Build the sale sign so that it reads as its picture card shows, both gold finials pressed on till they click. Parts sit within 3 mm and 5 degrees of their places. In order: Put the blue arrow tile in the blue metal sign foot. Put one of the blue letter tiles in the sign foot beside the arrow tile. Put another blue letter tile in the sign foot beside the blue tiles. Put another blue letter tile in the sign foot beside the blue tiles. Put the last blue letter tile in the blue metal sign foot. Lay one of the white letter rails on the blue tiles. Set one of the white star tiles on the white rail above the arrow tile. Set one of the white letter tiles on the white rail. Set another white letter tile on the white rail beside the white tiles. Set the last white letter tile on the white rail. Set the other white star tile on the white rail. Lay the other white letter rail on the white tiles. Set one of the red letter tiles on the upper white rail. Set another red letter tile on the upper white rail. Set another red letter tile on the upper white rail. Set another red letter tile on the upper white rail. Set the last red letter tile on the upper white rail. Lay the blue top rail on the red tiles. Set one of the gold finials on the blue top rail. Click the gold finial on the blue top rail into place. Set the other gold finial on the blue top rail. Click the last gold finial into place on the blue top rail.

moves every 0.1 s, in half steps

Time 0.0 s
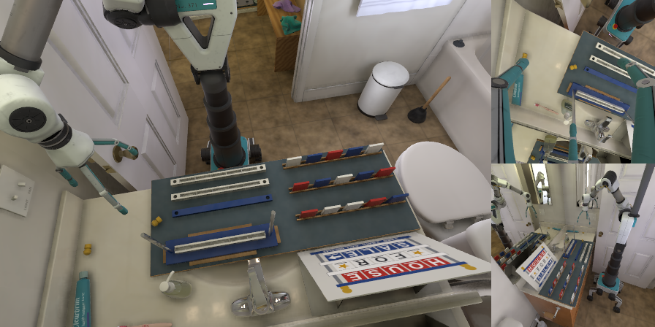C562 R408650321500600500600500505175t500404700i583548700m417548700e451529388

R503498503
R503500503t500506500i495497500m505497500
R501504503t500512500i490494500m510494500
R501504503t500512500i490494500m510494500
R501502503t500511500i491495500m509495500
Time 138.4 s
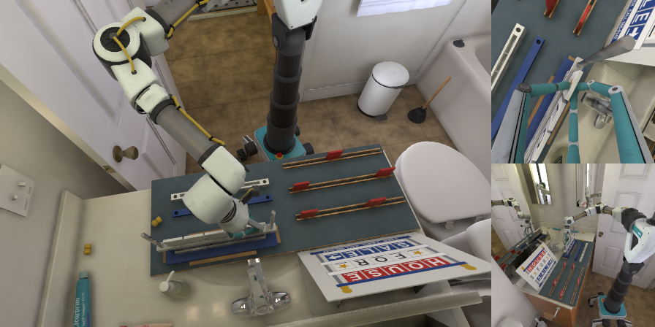C562 R500692300531595504514500401002t500489698i504503697m496503696e433593373

hold
hold
Ri484476488m515475488
hold
Rt500523491i488482492m514487492
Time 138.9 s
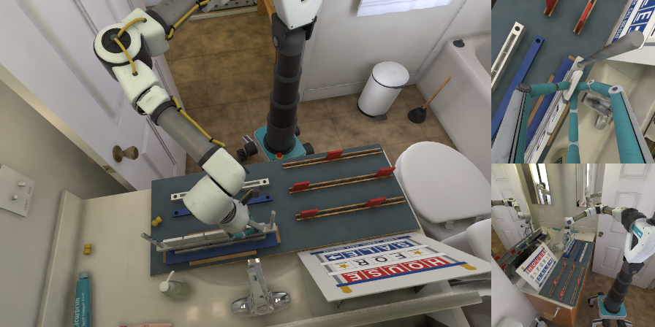C562 R500693300531595504514500401002t500489698i504503697m496503697e433593373

Rt500508498i496494498m504493498
Rt500499500i501500500m499500500
Rt500499500i501500500m499500500
R503498503t500499500i501501500m498501500
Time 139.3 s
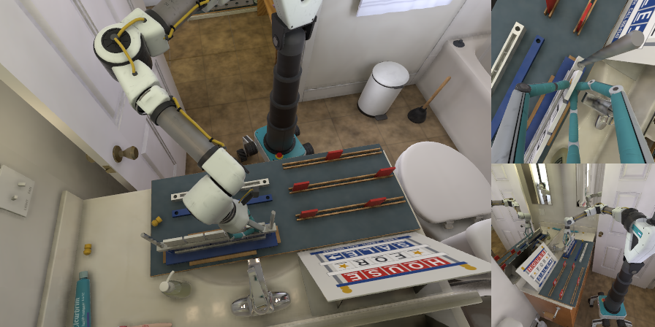C562 R499693300531595504514500401006t500486699i506504697m495505697e433593373

Rt500499500i502501500m498501500
Rt500495500i507503500m493503500
Rt500492500i510504501m490505501
Rt500494501i508504502m491504502
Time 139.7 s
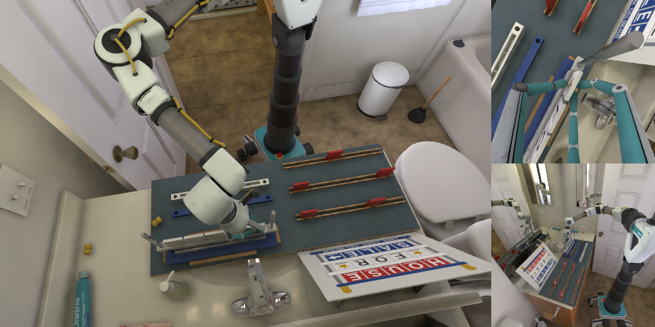C562 R500693300531595504514500401019t500481699i512507698m488508697e433594373

Rt500499501i505503502
R500494503
R500476503
R497456503m499500500
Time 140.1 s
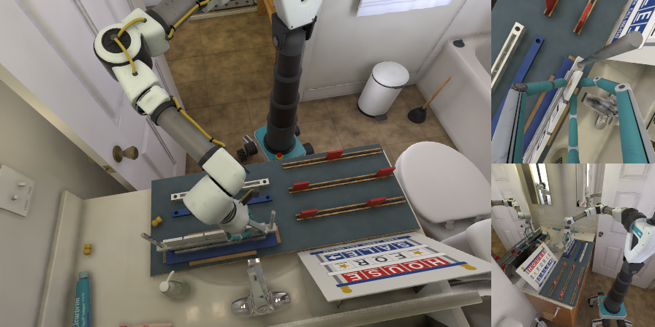C562 R500693300531595504514500401027t500480700i517510699m483510699e433593373

R492430506
R487418518500500503500t500497500i503501500m497502500
R478426544499500507500t500492500i508504500m493504500
R469452579498498512500t500487500i512507500m488507500
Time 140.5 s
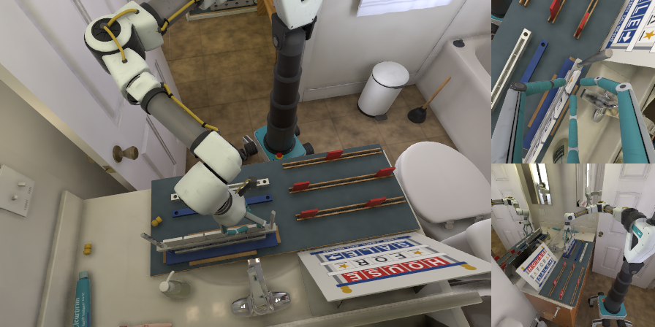C562 R497680302529595504513500401034t500476700i520511700m480512699e429590377

R460486602498498514500
R456514610498498514500t500494500
R454546600500500516500
R453568586500500516500
